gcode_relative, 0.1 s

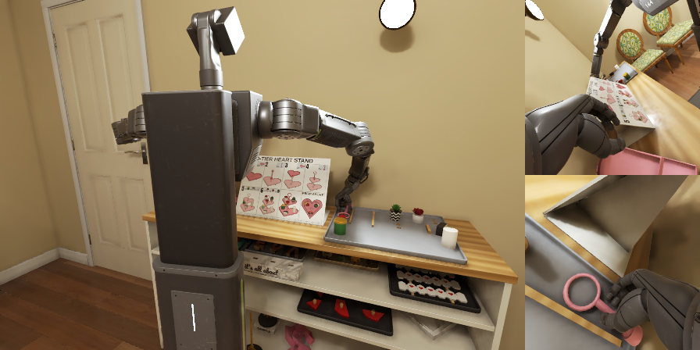R 533 -441 21, -1 -26 -97, 35 90 -25, 18, tips 13 24 105, 20 55 105, 5 55 105, -9 34 55, -18 33 50. L 502 201 272, 0 -17 -99, 10 98 -17, 20, tips 13 -23 104, 20 -55 105, 6 -55 105, -8 -33 55, -18 -33 50. Base. Camera -692 -288 463, 96 19 -22, 19 -98 -2

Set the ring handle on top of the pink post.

T1 G91 G1 X-0.1 Y-1.3 Z-0.1 A2.0 B-1.5 C0.0 S19.8
T2 G91 G1 X0.0 Y0.0 Z0.0 A0.0 B0.0 C0.0 S20.1
